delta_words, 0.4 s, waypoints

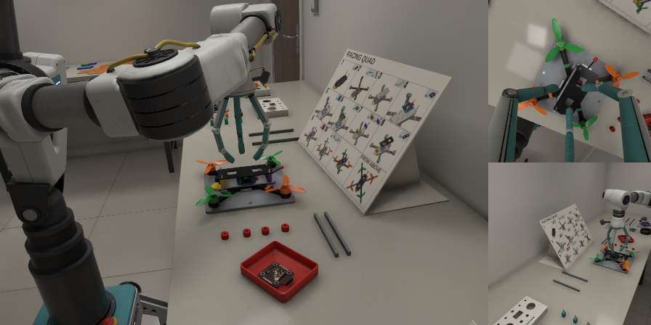R -29 347 788, 1 100 -5, 11 -5 -99, 52, tips 0 -32 200, 28 16 199, -28 16 199. Base. Camera 428, -3 42 91, 100 8 0

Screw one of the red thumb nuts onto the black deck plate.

R right 4 up 4 near 10 cw 2 close 3t500503500i500500500m500500500 B500500500
